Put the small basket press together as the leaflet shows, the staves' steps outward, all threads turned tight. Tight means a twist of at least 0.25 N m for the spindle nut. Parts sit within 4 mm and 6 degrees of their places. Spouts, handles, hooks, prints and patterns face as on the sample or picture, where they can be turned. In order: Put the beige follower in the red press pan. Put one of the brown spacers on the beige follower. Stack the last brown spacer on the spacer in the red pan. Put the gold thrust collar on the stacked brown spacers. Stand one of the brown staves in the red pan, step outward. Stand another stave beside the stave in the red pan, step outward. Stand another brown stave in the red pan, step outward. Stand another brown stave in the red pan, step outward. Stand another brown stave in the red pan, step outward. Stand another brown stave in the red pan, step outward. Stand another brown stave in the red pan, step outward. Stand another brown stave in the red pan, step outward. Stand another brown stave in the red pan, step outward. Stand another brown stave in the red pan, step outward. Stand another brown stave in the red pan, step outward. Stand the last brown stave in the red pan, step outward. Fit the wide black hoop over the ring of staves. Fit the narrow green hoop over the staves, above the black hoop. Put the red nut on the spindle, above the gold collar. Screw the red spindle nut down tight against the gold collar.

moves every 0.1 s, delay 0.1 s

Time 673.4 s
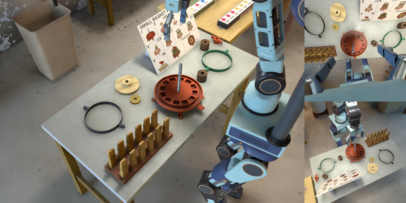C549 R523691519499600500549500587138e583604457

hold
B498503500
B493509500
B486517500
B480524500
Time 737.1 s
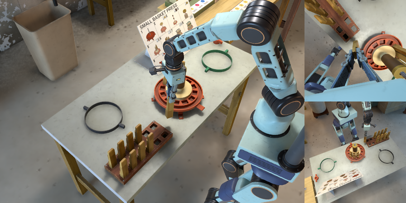C549 R524735464498600500468499595011e573609416

R551491532500523499500e518491508
R547491535500525499500e514494510
R544492541500528498500
R536492546500528498500
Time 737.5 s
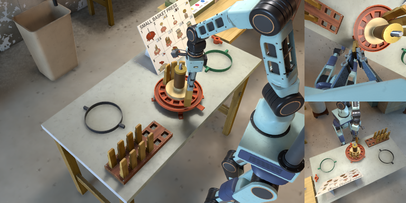C549 R545731480498600499506501600011e580606421

R525492552501525499500
R511493555501522499500
R496494557500522500500e461523526
R486498555501522500500
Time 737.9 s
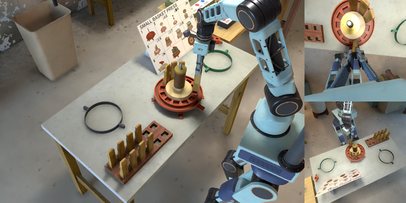C549 R550728503499600499541501591011e568612431

R483502552501523500500
R486506540501519500500
R491509524501512501500
R496508511501506501500
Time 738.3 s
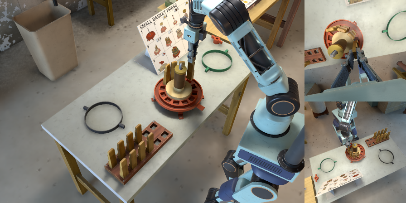C549 R544730521500600499564501577011e556623442

R498504503
hold
hold
hold
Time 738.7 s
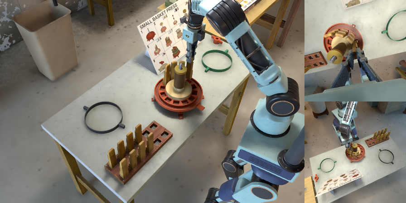C549 R544731521499600500565501576011e556624443

R500504500
R500509500501500499500
R500513500
R499514499501499499500
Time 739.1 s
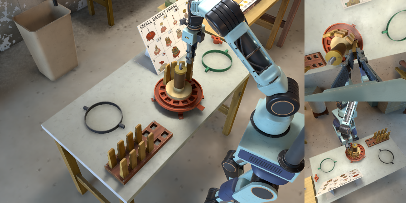C549 R544735521500600501565500576011e554625443

R500514500e493507502
R500514499500500500500e494507502
R500514499e496507504
R500514500e496506504
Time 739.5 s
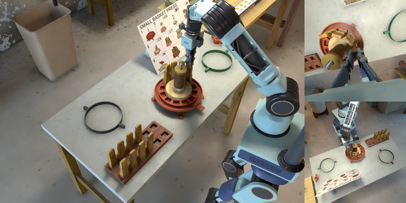C549 R544741521500600501565499576011e552628444

R500509500
hold
hold
R500500500500500500519
hold
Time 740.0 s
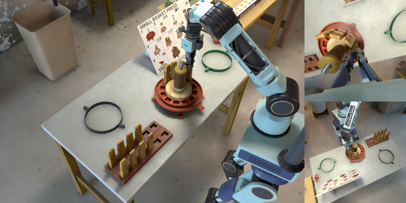C549 R544743521500600501565499576011e551629445

hold
hold
hold
hold
hold
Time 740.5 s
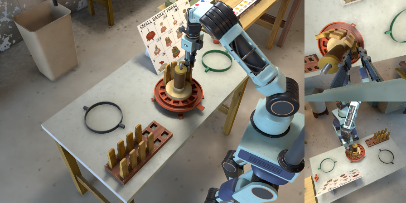C549 R544743521500600501565499576030e551629445

hold
R500498500
R500494500
R500488500
R500482500
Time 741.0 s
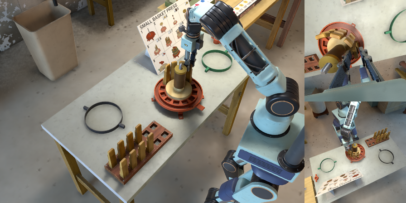C549 R544742521500600501565499576030e552628444

R499474497500495500500
R498464492500488500500
R498465482500482500500
R497474470500480500500e520478474
